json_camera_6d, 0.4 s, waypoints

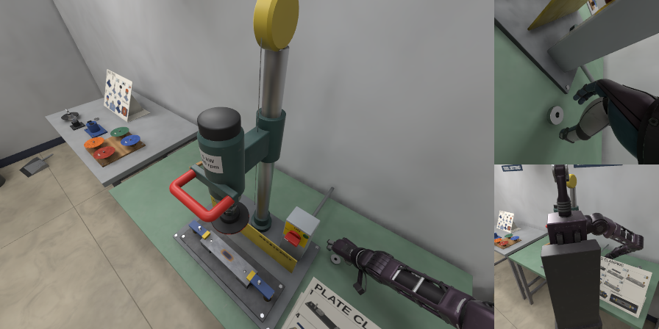R 338 333 723, 26 54 80, -64 -53 56, 56, tips 13 5 105, 20 73 105, 6 73 105, -9 33 55, -18 32 50. Base. Camera 789, 0 -73 -69
{"arm": {"position": [0.338, 0.333, 0.723], "rotation": [-0.726, 0.655, -0.210, -0.639, -0.528, 0.560], "gripper": 0.056, "thumb": [0.013, 0.005, 0.105], "index": [0.020, 0.073, 0.105], "middle": [0.006, 0.073, 0.105], "ring": [-0.009, 0.033, 0.055], "little": [-0.018, 0.032, 0.050]}, "base": [0.000, 0.000, 0.000]}

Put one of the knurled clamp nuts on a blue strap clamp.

{"arm": {"position": [0.339, 0.345, 0.736], "rotation": [-0.726, 0.655, -0.210, -0.639, -0.528, 0.560], "gripper": 0.047, "thumb": [0.013, 0.013, 0.105], "index": [0.020, 0.069, 0.105], "middle": [0.006, 0.069, 0.105], "ring": [-0.009, 0.033, 0.054], "little": [-0.018, 0.033, 0.048]}, "base": [0.000, 0.000, 0.000]}
